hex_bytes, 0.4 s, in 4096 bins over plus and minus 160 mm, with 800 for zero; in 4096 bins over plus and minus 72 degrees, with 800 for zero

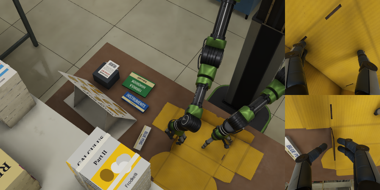R 123 1657 739, -1 100 -8, 85 -3 -52, 25, tips 0 -22 145, 12 20 147, -12 20 147. L 351 1714 738, 1 100 0, -97 1 -25, 126, tips 0 75 145, 12 -74 147, -12 -74 147. Base. Camera 1730, -3 85 52, 100 3 0

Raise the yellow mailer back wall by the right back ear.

8017FC802800800800CB5800800800800800800800800800800800800800800800114800800800800800800800800800800800800
